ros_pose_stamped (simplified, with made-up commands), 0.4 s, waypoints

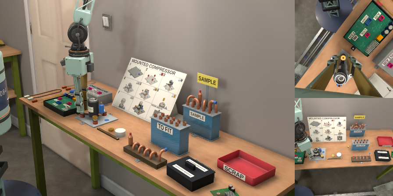R 464 68 764, 0 0 -100, 26 96 0, 26. Base. Camera 816 -1655 1458, -3 93 -35, 100 3 0
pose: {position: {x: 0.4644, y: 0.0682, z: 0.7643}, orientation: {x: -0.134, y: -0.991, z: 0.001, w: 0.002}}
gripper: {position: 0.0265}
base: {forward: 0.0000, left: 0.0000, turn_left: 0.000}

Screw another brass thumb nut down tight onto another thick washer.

pose: {position: {x: 0.4535, y: 0.0747, z: 0.7641}, orientation: {x: -0.134, y: -0.991, z: 0.002, w: 0.003}}
gripper: {position: 0.0258}
base: {forward: 0.0001, left: 0.0001, turn_left: 0.000}
